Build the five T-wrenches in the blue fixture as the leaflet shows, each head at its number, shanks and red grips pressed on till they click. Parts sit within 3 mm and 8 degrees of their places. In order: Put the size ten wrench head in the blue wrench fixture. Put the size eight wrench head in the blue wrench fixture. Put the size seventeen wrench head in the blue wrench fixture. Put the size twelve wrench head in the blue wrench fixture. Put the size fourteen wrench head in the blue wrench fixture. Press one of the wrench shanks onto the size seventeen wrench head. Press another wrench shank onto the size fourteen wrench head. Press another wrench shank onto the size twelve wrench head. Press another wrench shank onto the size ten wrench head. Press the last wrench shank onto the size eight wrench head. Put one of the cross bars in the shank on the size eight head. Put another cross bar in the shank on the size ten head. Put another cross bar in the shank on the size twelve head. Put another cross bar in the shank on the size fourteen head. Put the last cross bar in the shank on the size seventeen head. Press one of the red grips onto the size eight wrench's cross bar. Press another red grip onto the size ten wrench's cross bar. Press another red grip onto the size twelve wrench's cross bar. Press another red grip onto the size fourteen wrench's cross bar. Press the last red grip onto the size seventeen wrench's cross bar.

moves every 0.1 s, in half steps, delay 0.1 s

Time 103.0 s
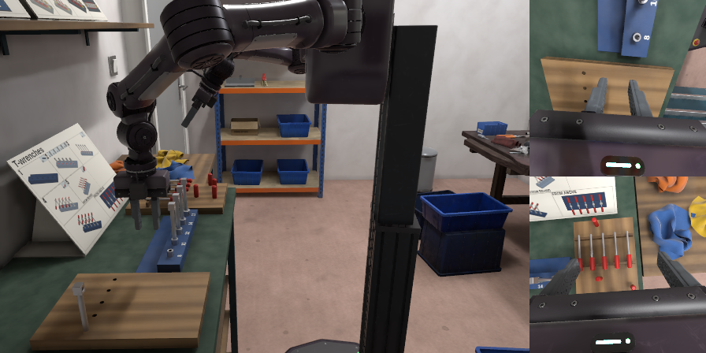C520 R437578596443582500499500600110e537531641 L433610460500600500600500501030e480503415

L466496403
L465496404
L467496405
L467494405
L466496408
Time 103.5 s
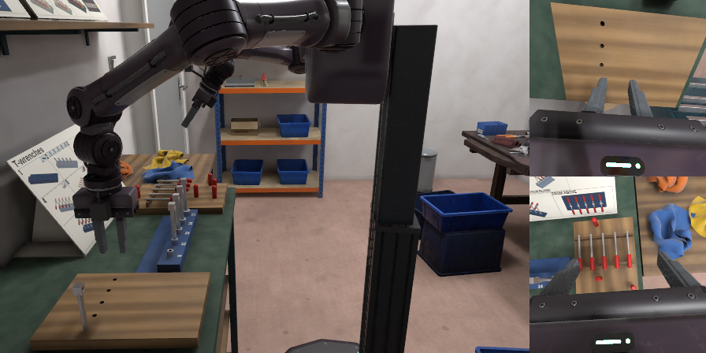C520 R437578596443582500499500600110e537530641 L423609433501600500600499501030e484502411

L471498419
L476498434
L485500458
L494506478
L500504491
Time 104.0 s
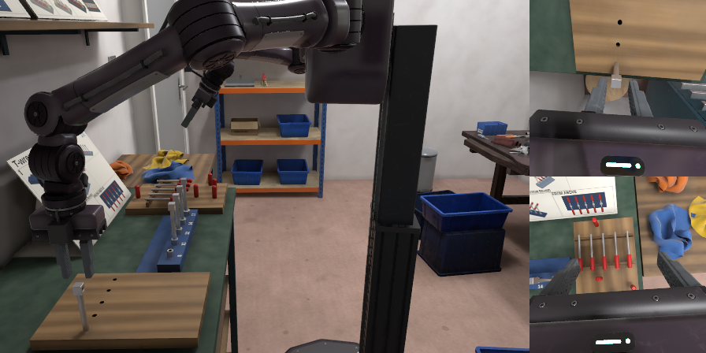C520 R437578596443582500499500600110e537530641 L417610415501600500600499501030e482504413

hold
hold
hold
hold
L504498505
hold
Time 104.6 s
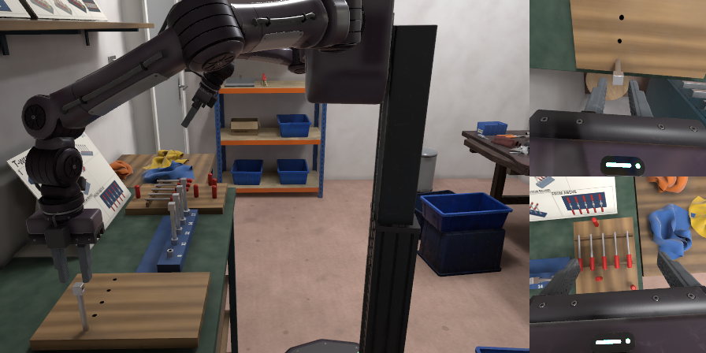C520 R437578596443582500499500600110e537530641 L417610414500600500600500501030e482504413

hold
hold
L503520501
L503542501
L503540501e484518523
L503526501
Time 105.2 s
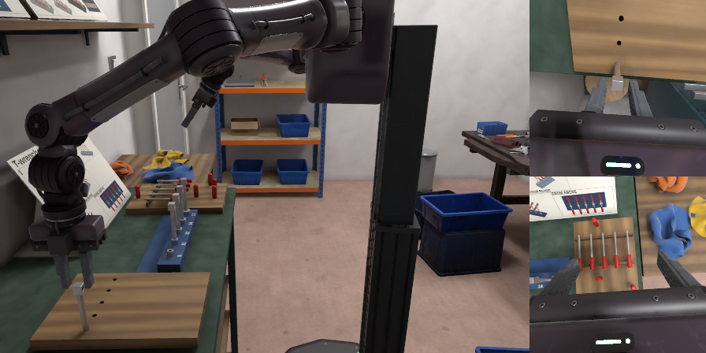C520 R437578596443582500499500600110e537530641 L417616415501600500600499501030e481507415

L503512501
hold
hold
L503496501501500502470
hold
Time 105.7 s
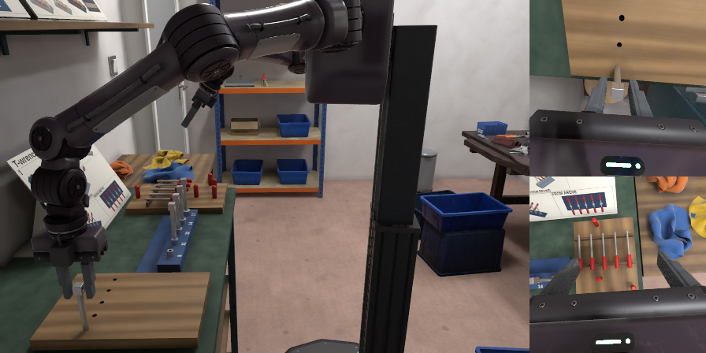C520 R437578596443582500499500600110e537530641 L417619415500600500600500501030e480508415

hold
hold
hold
hold
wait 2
L503470501
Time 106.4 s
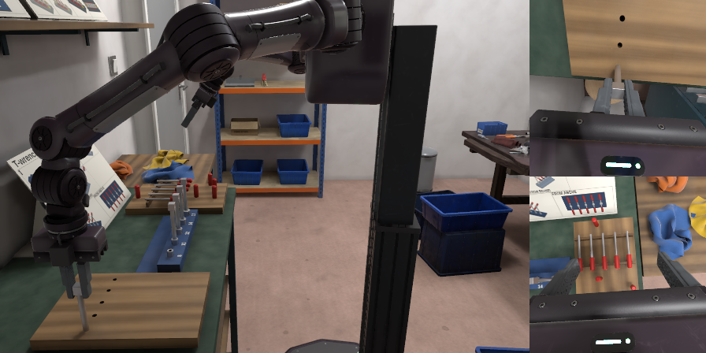C520 R437578596443582500499500600110e537530641 L417619415500600500600500501016e480508415

L505444506
L518440534501498497500
L532450565
L539470585500500500500
L544490596
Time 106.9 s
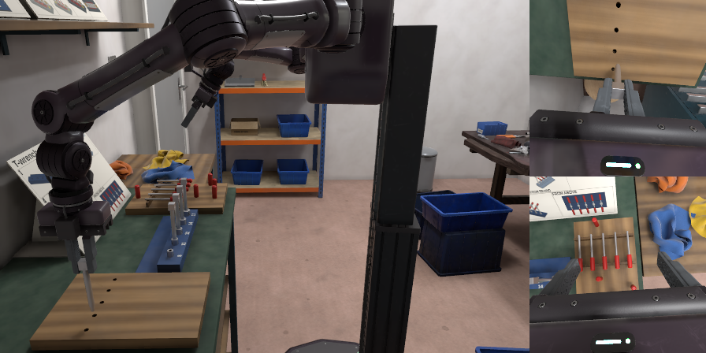C520 R437578596443582500499500600110e537530641 L420607424500600500600500502016e485502410

L544498601e490494507
L543498599
L543498599
L545500598
L543498599500502500500
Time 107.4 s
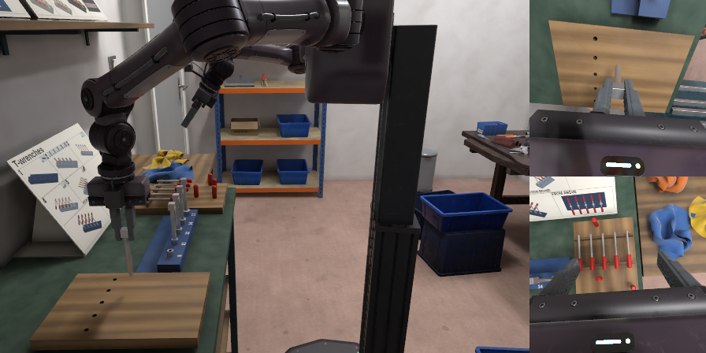C520 R437578596443582500499500600110e537530641 L432607452500600500600500502016e483502412

L542498597
L541498589e467502539
L535498576
L525500555
L519504536
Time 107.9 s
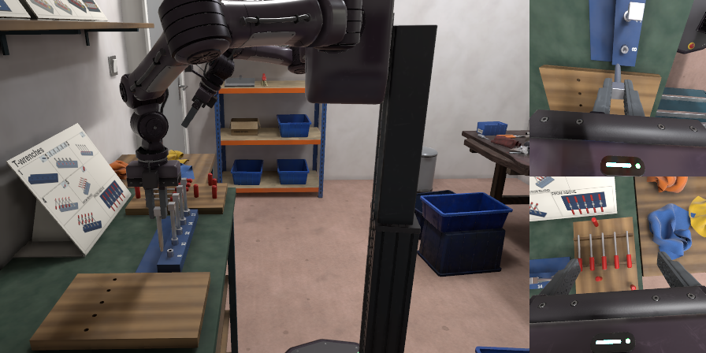C520 R437578597443582500499500600110e537530641 L442607476500600500600500501016e476503420

L511506519
L506508508
L503506503
hold
hold
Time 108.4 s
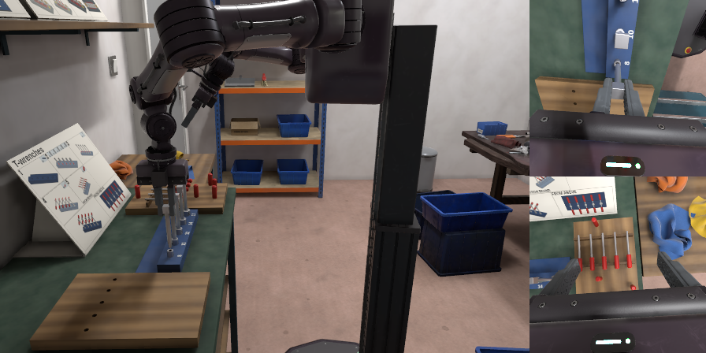C520 R437578596443582500499500600110e537530641 L444609480500600500600500501016e475504422

hold
hold
hold
L501498497
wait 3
L502504499
L502510499498500501500
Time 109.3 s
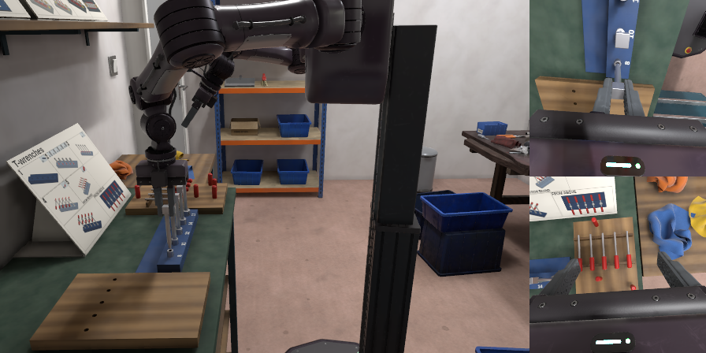C520 R437578597443582500499500600110e537530641 L443609480500600500600500501016e475504422

L504514498
L503514501
L502514499
L504516498
L504516498
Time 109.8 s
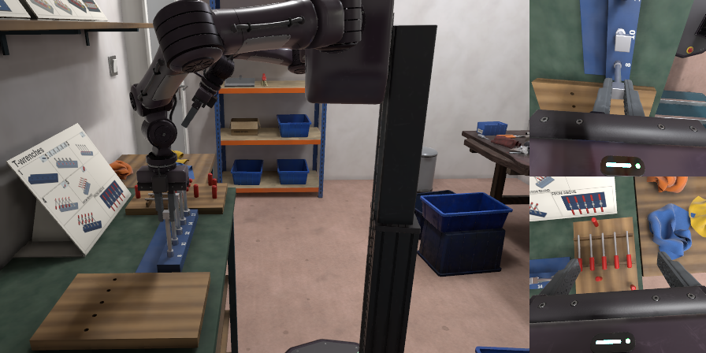C520 R437578597443582500499500600110e537530641 L443613480500600499600500501016e474506424

L504518498
L504520498
hold
L503512497
L503506497
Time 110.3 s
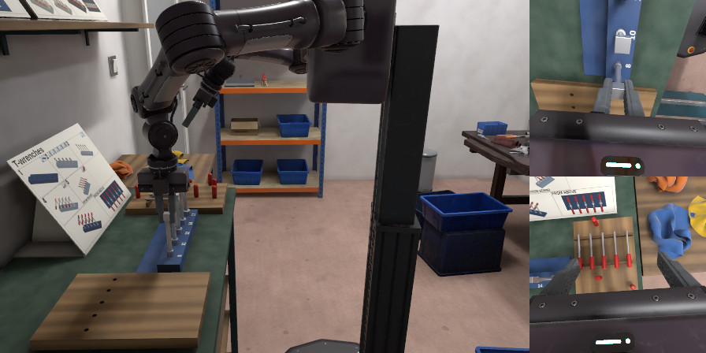C520 R438578597443582499499500600110e536530641 L443613480500600499600500501016e474507424

L503498497
L503490497501500502500
hold
L504492498
hold
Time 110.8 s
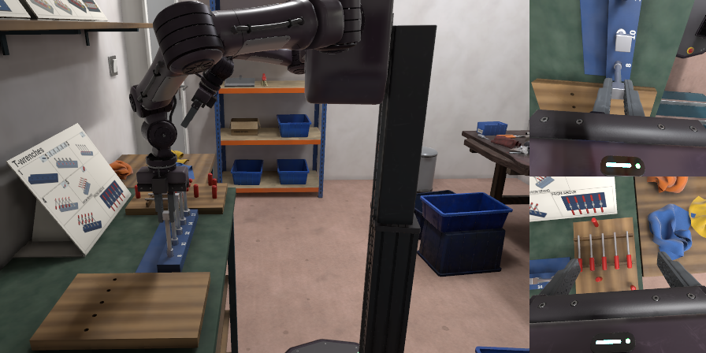C520 R437578597443582500499500600110e537530641 L443613480500600500600500501016e474506423

hold
hold
L502504499
L502508499500500500514
L504506498
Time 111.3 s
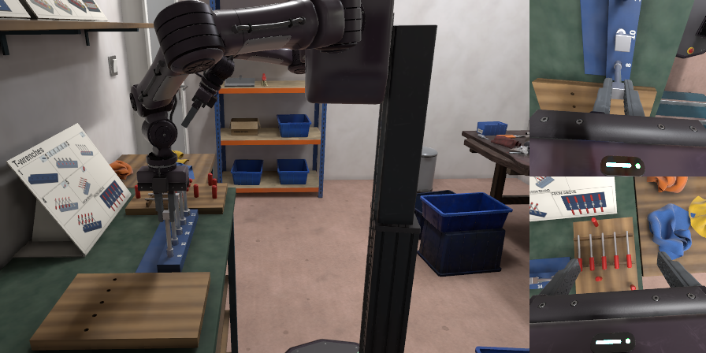C520 R437578597443582500499500600110e537530641 L443613480500600500600500501016e474507423

hold
hold
hold
hold
hold
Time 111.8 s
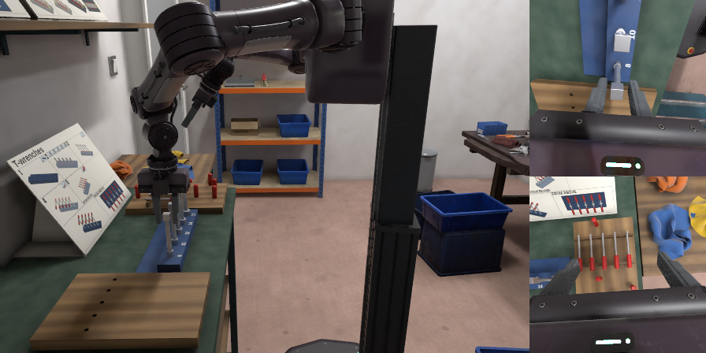C520 R437578597443582500499500600110e537530641 L443614480500600500600500501030e474507423

hold
R499518483500502500460 L502476481500500500497
R497540464500502500460 L503452463502496499500
R493558446501500502460 L506446451512486497500e538472448
R491570438501500502460 L510454445521474493500
R491576433498500501460 L512468450525466488500
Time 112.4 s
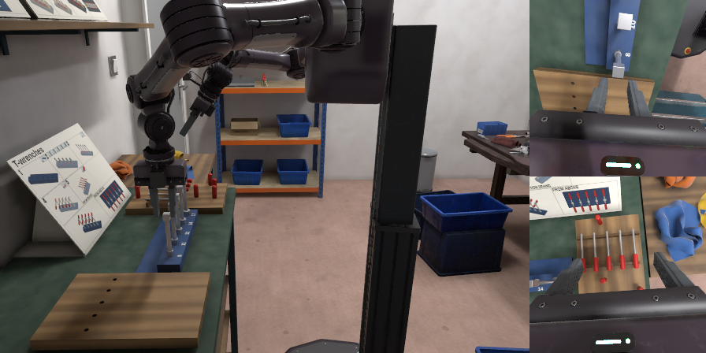C520 R436588588443582500499500600086e533538636 L444604472501600505600498508027e484502411

R491576433498500501460 L514480458529464487500
R490578436501500502464e477536464 L513486466530464488500
R489578437e474532463 L512484468530462488500
R489578439e473532460 L511482466529462487500
R492578444e475528459 L513484466529464487500
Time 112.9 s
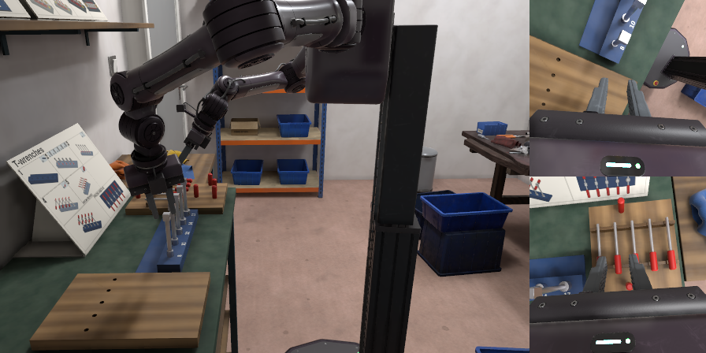C520 R432610570443582500500500600030e527548626 L447599461505594534590480540027e502503398

R495574460e480522465 L513484466530464488500
R498566477e484516474 L511482466530462488500
R500548491 L511482466529462487500
R502528499 L509480467528464489500
R502512504 L508482470526468490500
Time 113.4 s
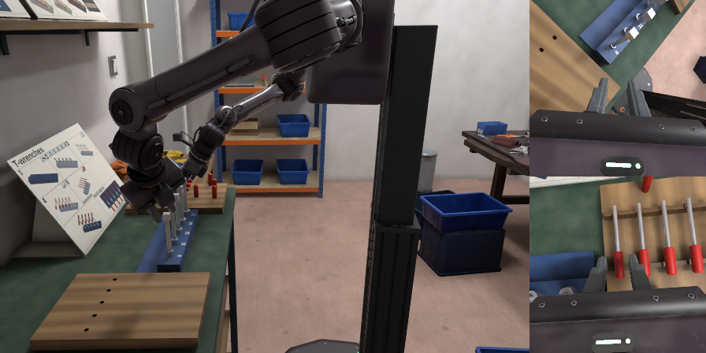C520 R431628562443582500500500600030e524552620 L449595450499580560567456560027e518503391

L507486472522472490500
L504490480516480492500
L504494489510488498500
L503496497
R503498501 L503498501502498499500
